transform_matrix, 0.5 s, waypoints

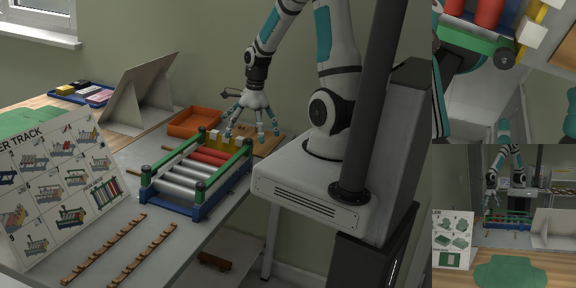R 416 -206 153, -1 1 -100, -39 -92 0, 158, tips 0 -90 147, 113 -36 129, 53 72 147, -53 72 147, -113 -37 129. Base. Camera -289 1046 756, 51 -75 -42, -81 -58 7
matrix: 0.922 -0.388 -0.006 0.416 -0.387 -0.922 0.005 -0.206 -0.008 -0.003 -1.000 0.153; gripper: 0.158; thumb: 0.000 -0.090 0.147; index: 0.113 -0.036 0.129; middle: 0.053 0.072 0.147; ring: -0.053 0.072 0.147; little: -0.113 -0.037 0.129
base: 0.000 0.000 0.000

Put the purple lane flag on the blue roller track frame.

matrix: 0.980 -0.200 -0.001 0.435 -0.200 -0.978 -0.053 -0.251 0.010 0.052 -0.999 0.175; gripper: 0.133; thumb: 0.000 -0.074 0.147; middle: 0.043 0.060 0.146; ring: -0.043 0.060 0.146; little: -0.113 -0.036 0.129
